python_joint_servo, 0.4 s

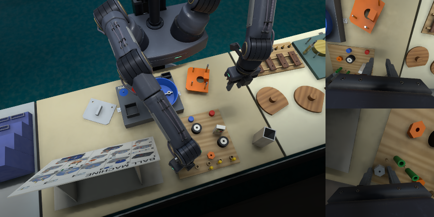R joints -10 80 -1 40 -21 66 -4, 657 -72 27, 0 0 -100, -40 92 0, 43. L joints -8 26 -5 105 -23 53 19, 446 208 183, 0 0 -100, -1 100 0, 35. Torso joints 511. Base. Camera 781 -185 913, -40 11 -91, 27 96 0
right.servo_j([-0.178, 1.388, -0.013, 0.696, -0.366, 1.147, -0.064])
right.gripper.move(0.043)
left.servo_j([-0.143, 0.452, -0.081, 1.828, -0.396, 0.925, 0.333])
left.gripper.move(0.035)
torso.move(0.511)
base.move(0.000, 0.000, 0.000)

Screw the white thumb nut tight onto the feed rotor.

right.servo_j([-0.176, 1.395, -0.013, 0.690, -0.366, 1.146, -0.066])
right.gripper.move(0.003)
